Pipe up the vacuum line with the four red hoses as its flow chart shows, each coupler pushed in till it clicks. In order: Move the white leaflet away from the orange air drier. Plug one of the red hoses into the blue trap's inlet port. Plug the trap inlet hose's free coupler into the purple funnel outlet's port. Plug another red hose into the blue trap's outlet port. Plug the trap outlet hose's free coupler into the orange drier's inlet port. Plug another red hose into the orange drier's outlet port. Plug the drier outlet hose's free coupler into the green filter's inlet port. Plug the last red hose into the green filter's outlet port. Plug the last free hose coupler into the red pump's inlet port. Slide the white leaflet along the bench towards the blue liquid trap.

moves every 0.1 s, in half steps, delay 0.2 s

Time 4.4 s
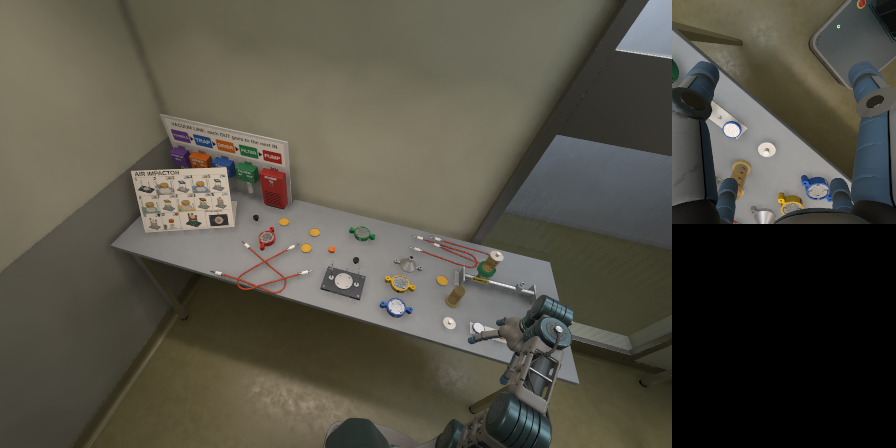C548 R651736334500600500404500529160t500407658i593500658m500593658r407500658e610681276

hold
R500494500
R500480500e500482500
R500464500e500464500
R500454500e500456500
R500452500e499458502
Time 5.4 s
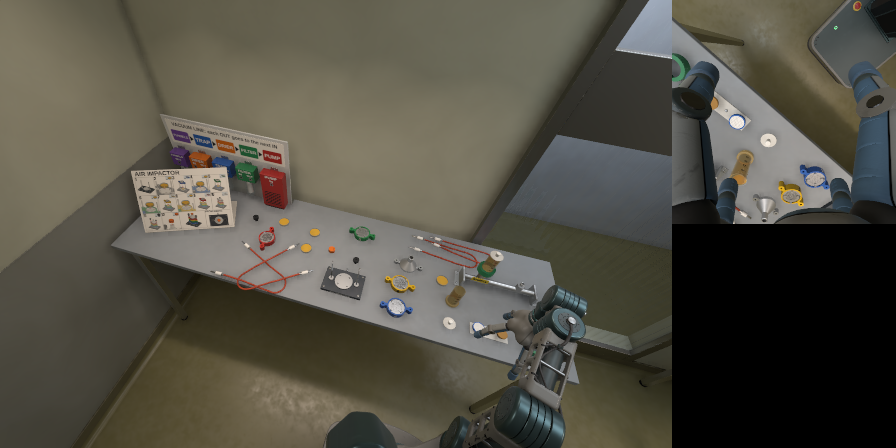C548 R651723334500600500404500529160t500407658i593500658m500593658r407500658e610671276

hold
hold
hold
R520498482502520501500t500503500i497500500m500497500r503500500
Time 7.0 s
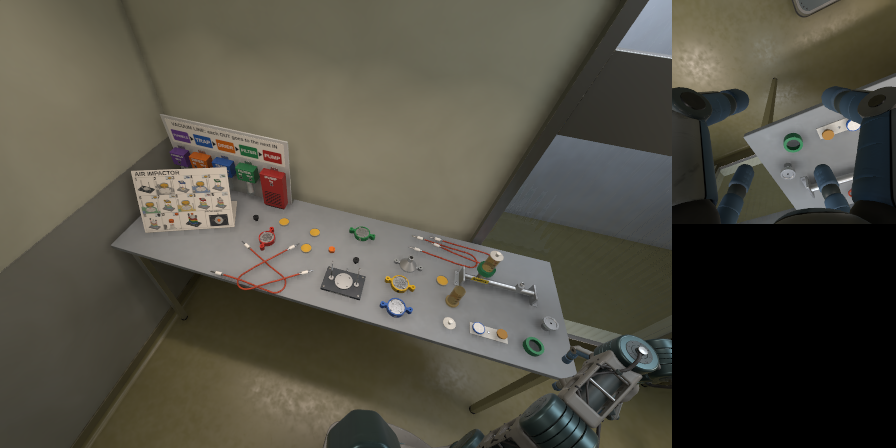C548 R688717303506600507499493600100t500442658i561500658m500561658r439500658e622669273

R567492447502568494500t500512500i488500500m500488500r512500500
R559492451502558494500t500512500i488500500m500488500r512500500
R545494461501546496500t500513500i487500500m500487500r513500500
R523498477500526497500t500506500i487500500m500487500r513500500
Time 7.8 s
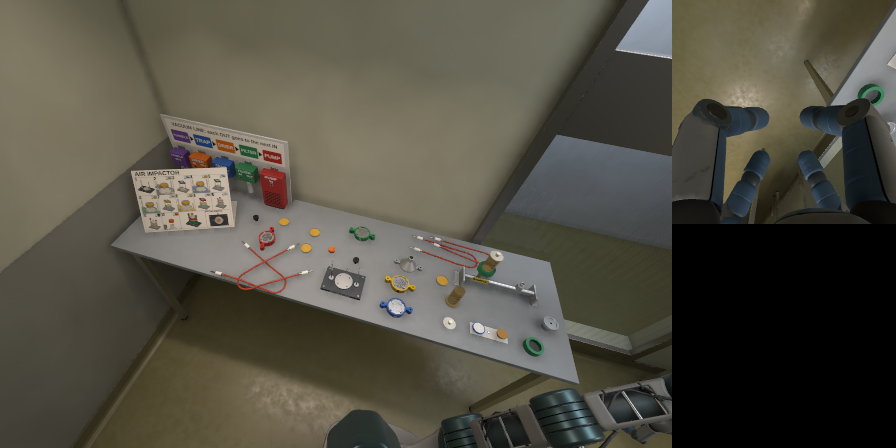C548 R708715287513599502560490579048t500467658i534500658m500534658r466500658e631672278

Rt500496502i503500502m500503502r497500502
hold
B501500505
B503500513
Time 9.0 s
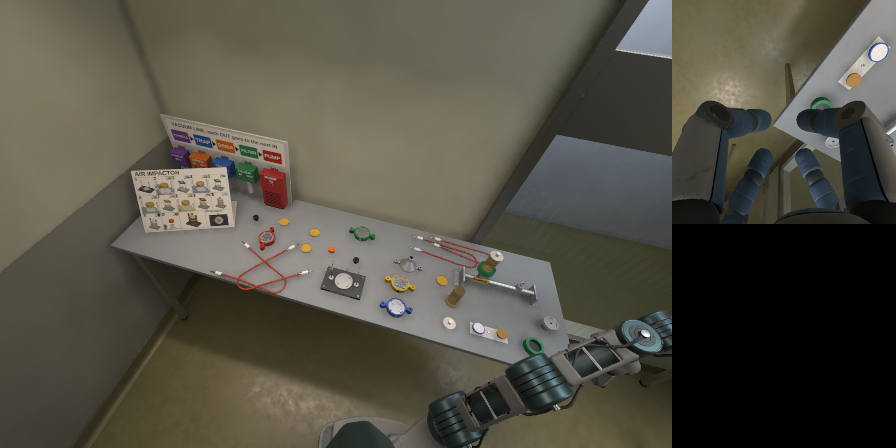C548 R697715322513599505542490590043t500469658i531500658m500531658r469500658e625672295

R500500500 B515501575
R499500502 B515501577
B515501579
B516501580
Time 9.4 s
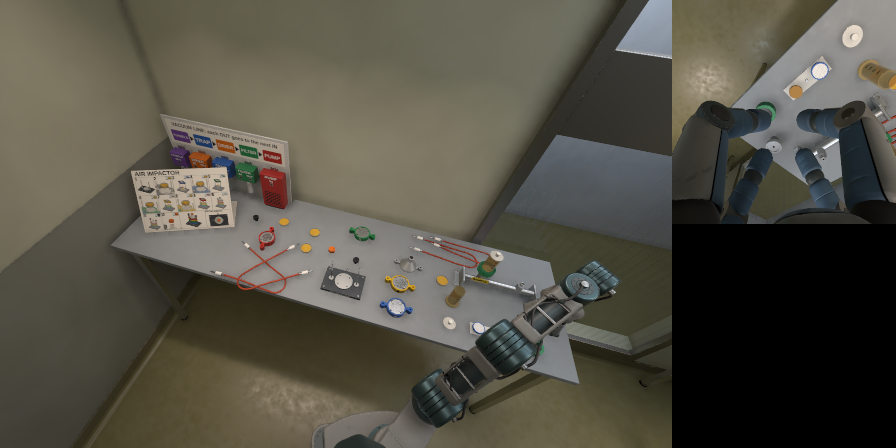C548 R677715356511599508521490597043t500469658i531500658m500531658r469500658e613672313

B516501579
B515501577
B514501575
B514501571
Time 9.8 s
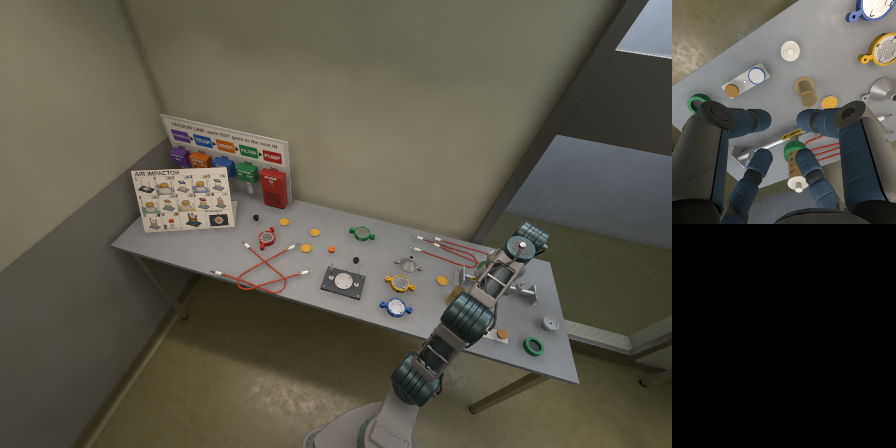C548 R648715388509599510497490599043t500469658i531500658m500531658r469500658e596672331

B513501566
B512501560
B511501553
R501498498 B509501546
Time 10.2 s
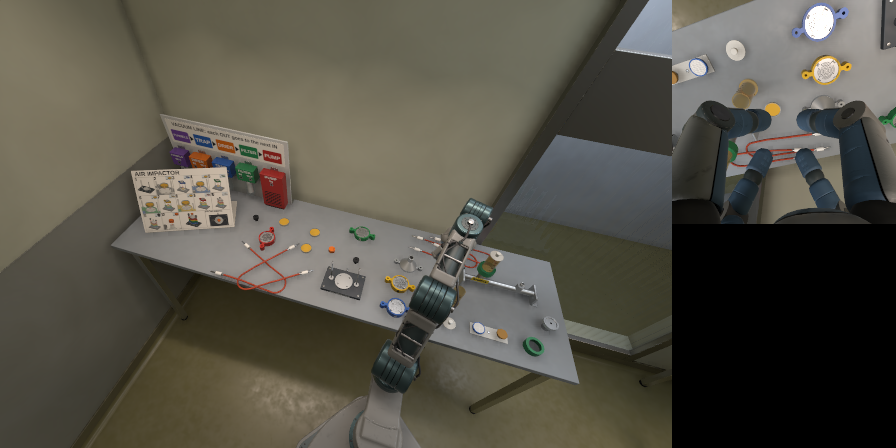C548 R616715409507599512475490596043t500469658i531500658m500531658r469500658e577672342

B507501538
B506501530
R503500500 B504500521
B502500512
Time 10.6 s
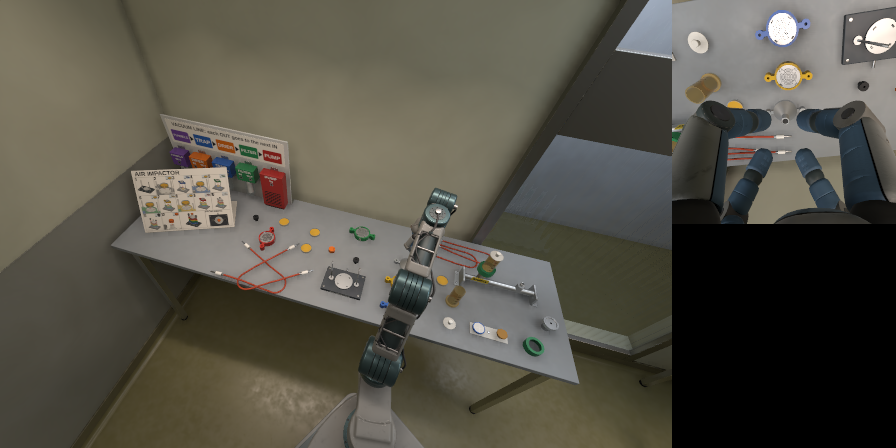C548 R594715418505599513463490592043t500469658i531500658m500531658r469500658e563672347

R504500498 B502500504
B504500502
B509500503
B514500505
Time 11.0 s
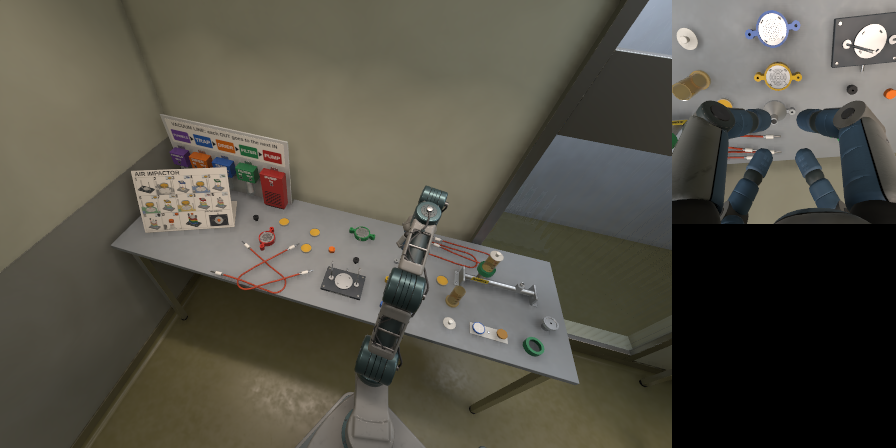C548 R589715420505599513460490591043t500469658i531500658m500531658r469500658e559672349

B520501507
B525501509
B531501510
B536501510
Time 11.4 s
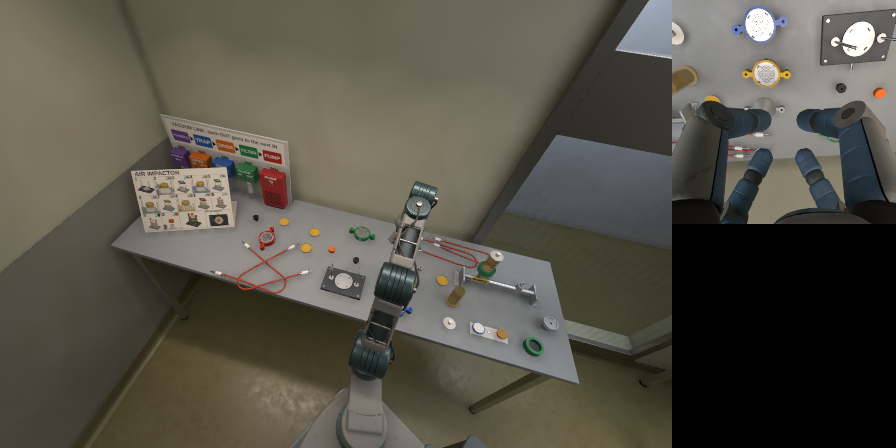C548 R580715426504599513458490590043t500469658i531500658m500531658r469500658e554672353

B540501513
B544501515
B549501517
B553501518
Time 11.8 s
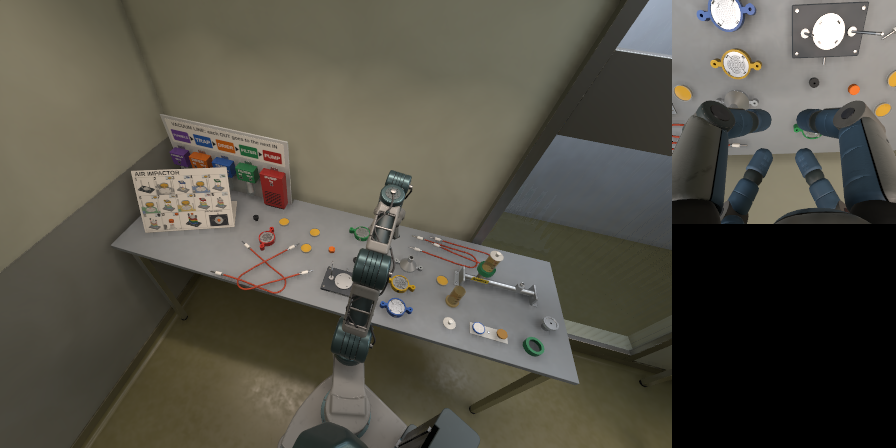C548 R562715439504599513454490588043t500469658i531500658m500531658r469500658e540672364

B557501520
B560501522
R497500500 B563501523
B565502524
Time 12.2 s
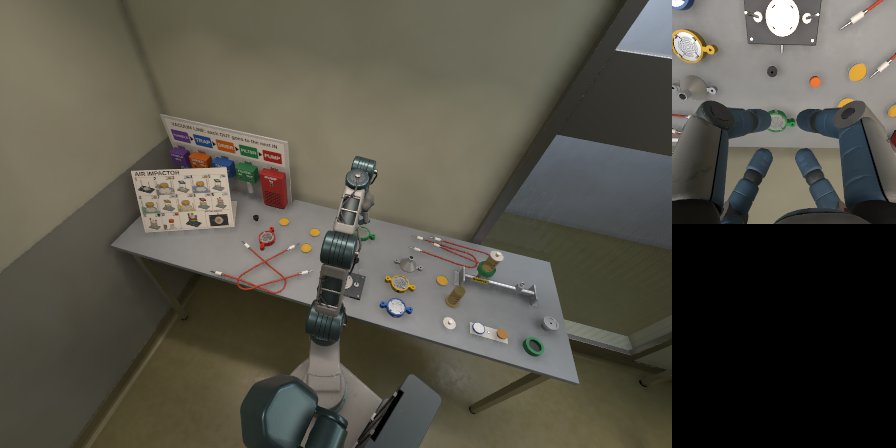C548 R534715456503599513449490585043t500469658i531500658m500531658r469500658e517672379

B567502525
B569502524
B570502524
B571502526
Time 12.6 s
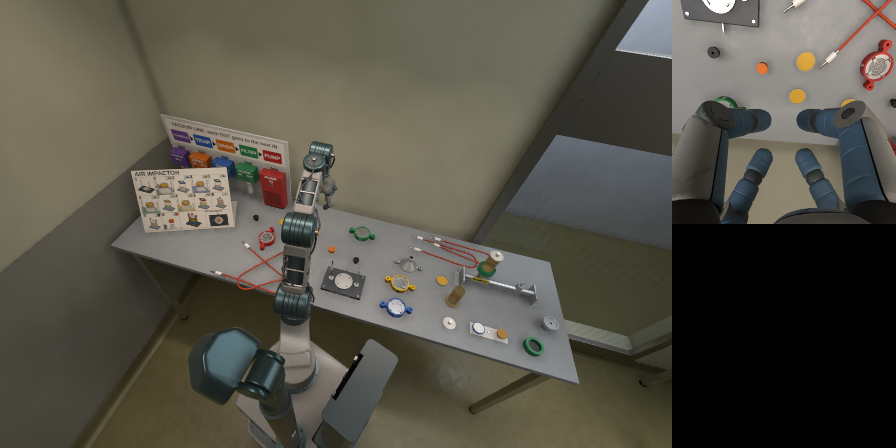C548 R498715475502599513442490581043t500469658i531500658m500531658r469500658e488672396

B572502526
B572502525
B572502526
B571502525
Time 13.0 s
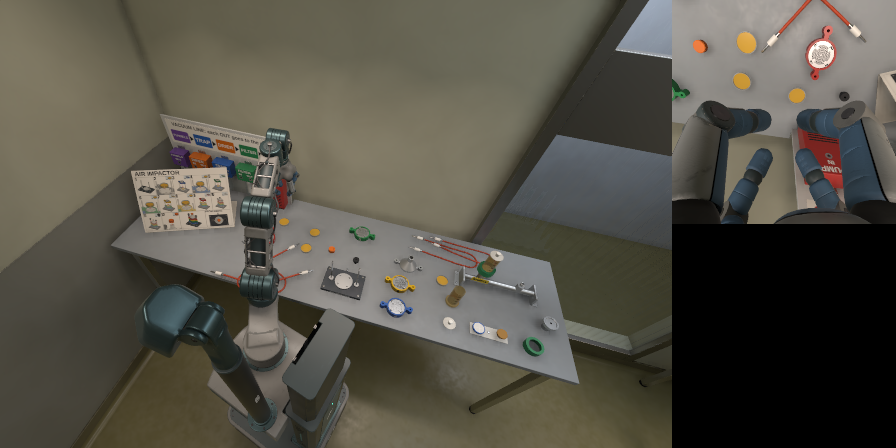C548 R459715491501599513436490576043t500469658i531500658m500531658r469500658e455672412

B569502525
B567502524
B566501523
B563501521
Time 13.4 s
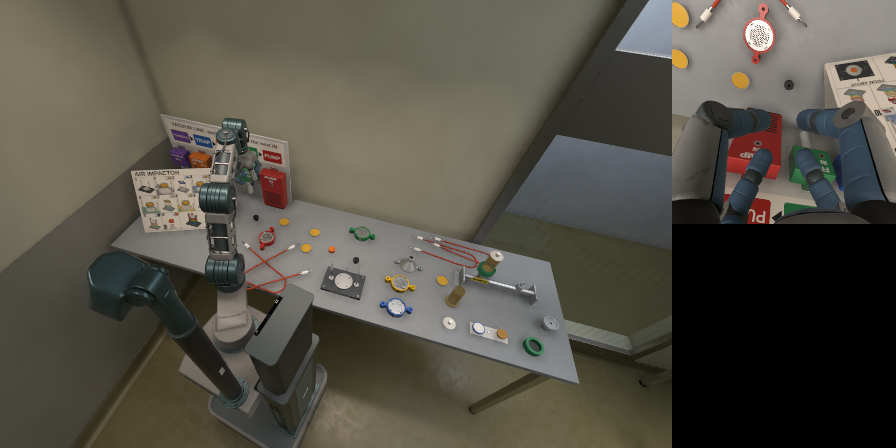C548 R418715505500599513430490570043t500469658i531500658m500531658r469500658e421672426

B560501522
B557501521
B554501519
B550501518
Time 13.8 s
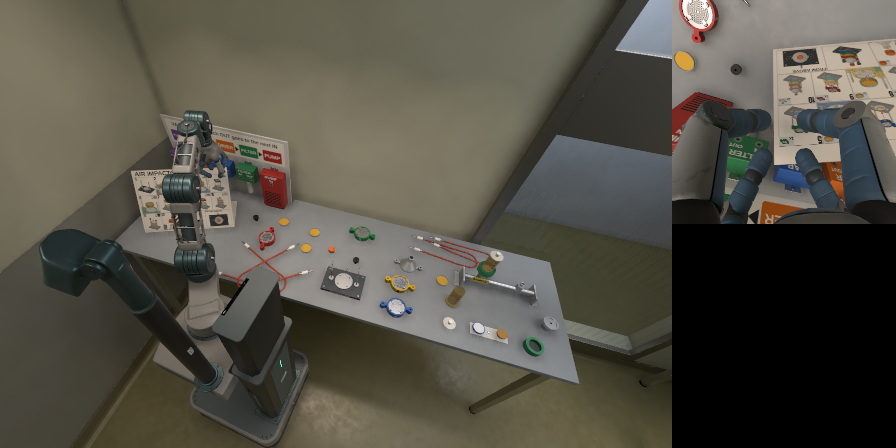C548 R382715514499599513425490565043t500469658i531500658m500531658r469500658e390672435

R503498500 B546501516
B541501514
B536500513
B531500511
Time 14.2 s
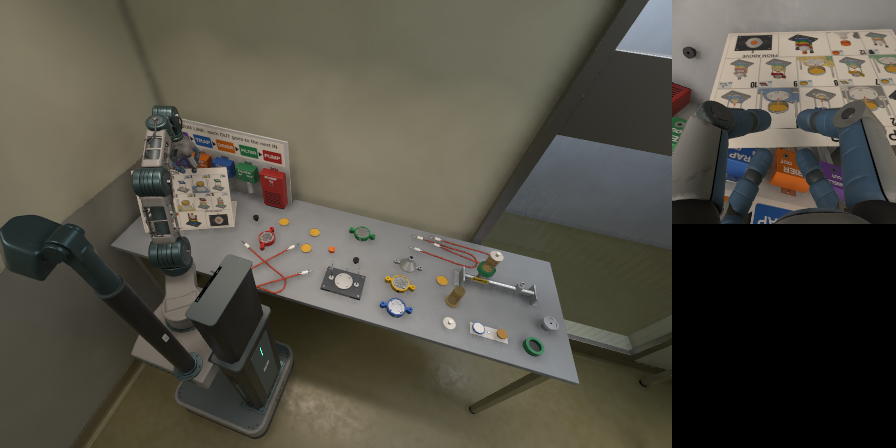C548 R353715519498599513421490561043t500469658i531500658m500531658r469500658e364672441

B527500509
B521500508
B516500506
B510500505
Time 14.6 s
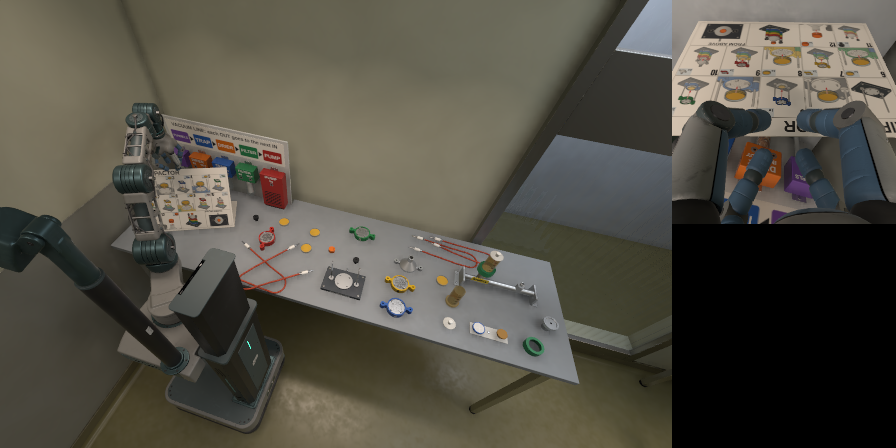C548 R336715521498599513419490558043t500469658i531500658m500531658r469500658e348672444

B505500503
hold
hold
hold
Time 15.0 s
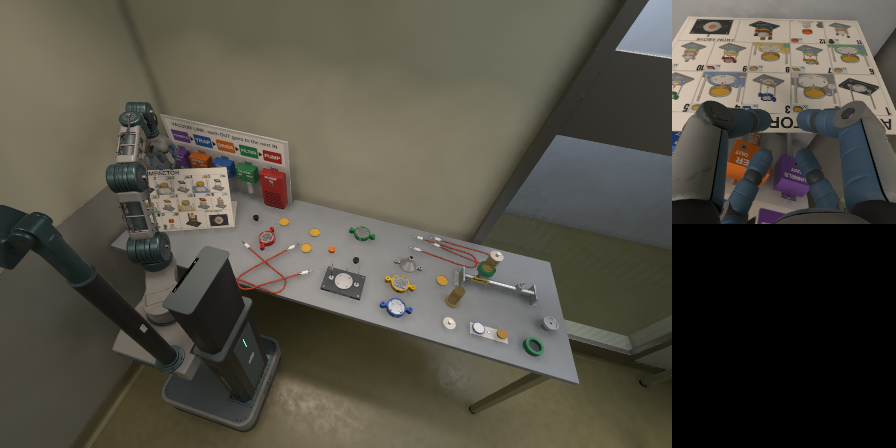C548 R331715522498599513419490558043t500469658i531500658m500531658r469500658e342672445

R514506532498502499500 B500500500
R528516561496502499500
R531546556487502498500
R524566529482502497500
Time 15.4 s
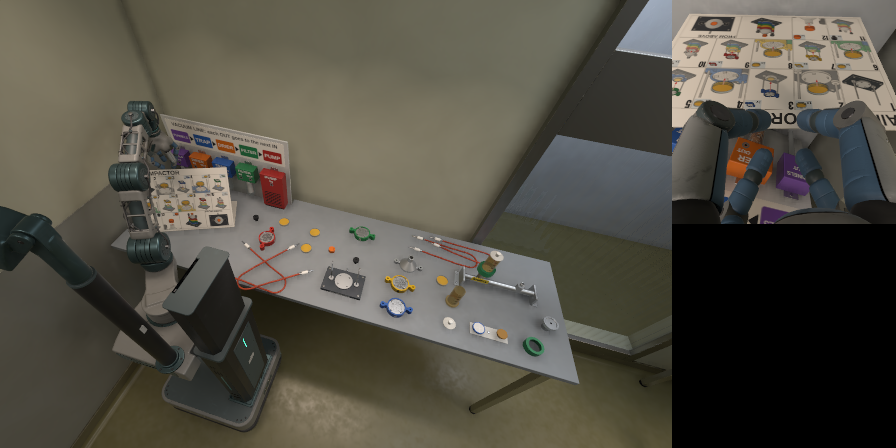C548 R333715526498599513419491559043t500469658i531500658m500531658r469500658e343674448

R510560502487502498500
R505546489493500500500
R503538482496500499500
R500532486496500499500
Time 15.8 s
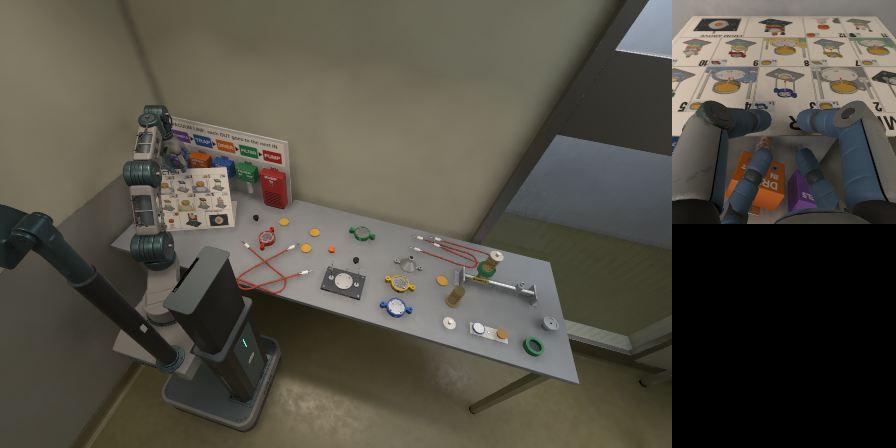C548 R337728531500600502420499560043t500469658i531500658m500531658r469500658e345680461

R500518493
hold
hold
hold
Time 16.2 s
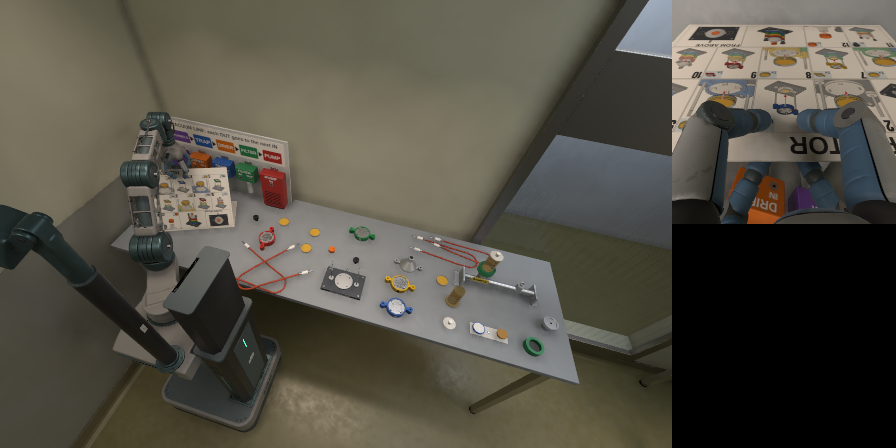C548 R337733529500600500420500560043t500469658i531500658m500531658r469500658e344679458

hold
Rt500505500i495500500m500495500r505500500
hold
Rt500506500i495500500m500495500r505500500
Rt500506500i494500500m500495500r505500500
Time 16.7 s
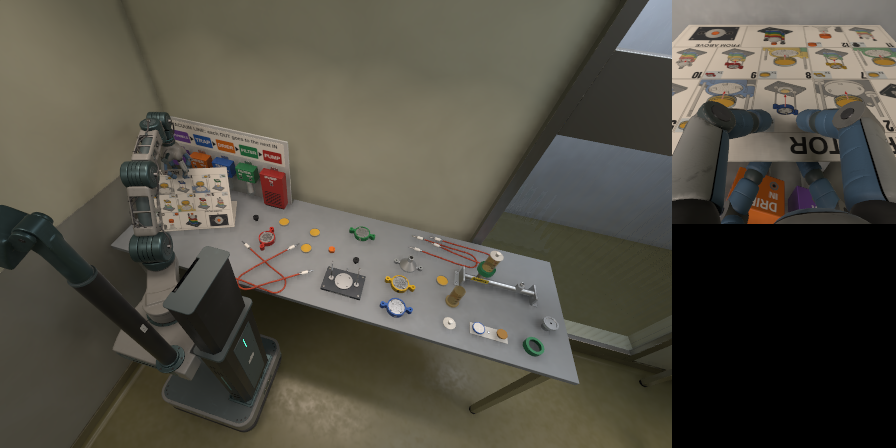C548 R337733529500600500420500560039t500471658i529500658m500529658r471500658e344679458

Rt500506500i495500500m500495500r505500500
Rt500506500i495500500m500495500r505500500
Rt500506500i494500500m500495500r506500500
Rt500506500i495500500m500495500r505500500
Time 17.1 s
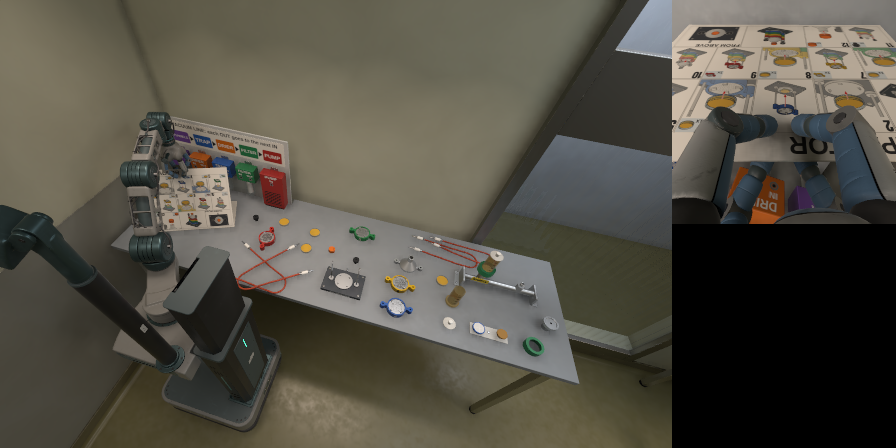C548 R337733529500600500420500560026t500478658i523500658m500523658r477500658e344679458

Rt500506500i494500500m500495500r506500500
Rt500506500i494500500m500494500r501500500
R501500498t500502500i494500500m500499500
Rt500500499i494500500m500500499
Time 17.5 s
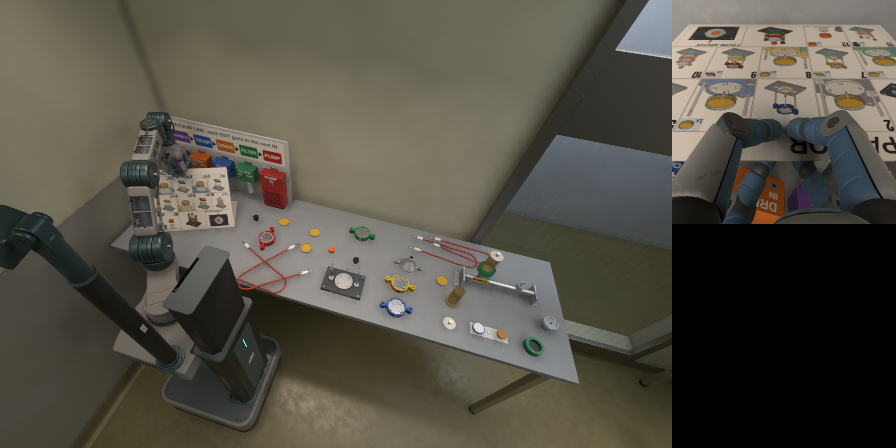C548 R337733529500600500420500560015t500485658i517500658m500519658r481500658e344679458

Rt500500499i497500500r500500499
Rt500506497i494500496m500490496r508500496
Rt500510496i489500493m500484494r514500494
Rt500512494i484500490m500480491r518500491
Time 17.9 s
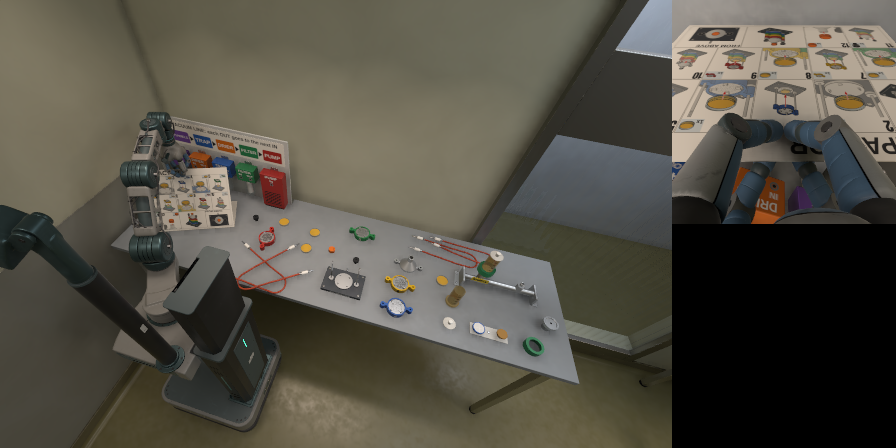C548 R338733529500600499420500560015t500486658i513500659m500520658r480500658e344679458

Rr517500492
R499498502i485500492m500482491
R500488493i486500492
R502472477
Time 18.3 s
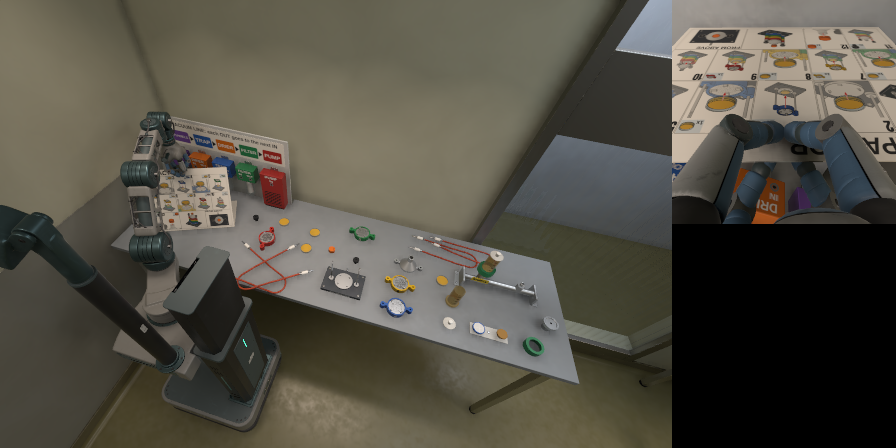C548 R338733528500600498420501560011t500488657i513500657m500517658r482500657e344679458

R506460457e510468451
R508452444e514462439
R509454435503500500500e510466431
R506460429t500509496m501487493r511500494
